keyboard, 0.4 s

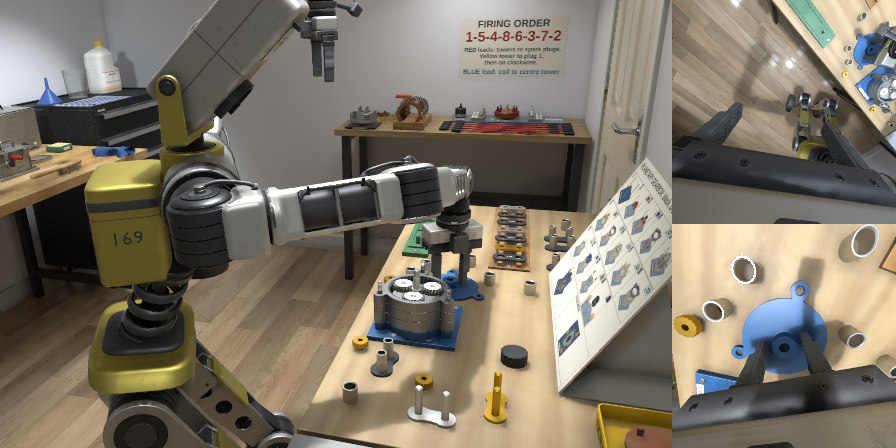R 218 527 1079, 0 100 1, 97 0 23, 46. L -33 137 1342, 0 100 0, 24 0 -97, 110. Base. Camera 1366, -1 35 94, 100 3 0

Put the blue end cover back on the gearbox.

R> x25
